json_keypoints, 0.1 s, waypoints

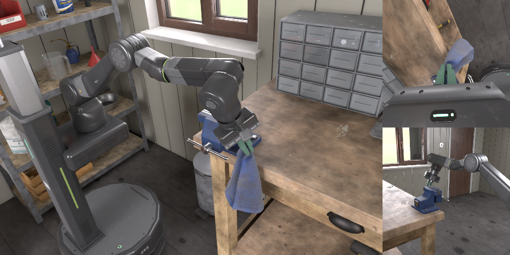R 137 -781 964, 38 -13 -92, -83 39 -40, 4. Camera -449 -1166 1506, 58 60 -55, 67 -74 -10
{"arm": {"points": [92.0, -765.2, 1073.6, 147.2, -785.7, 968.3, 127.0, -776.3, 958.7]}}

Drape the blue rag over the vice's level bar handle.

{"arm": {"points": [78.0, -741.5, 1050.2, 144.4, -747.8, 950.0, 128.9, -738.7, 941.1]}}
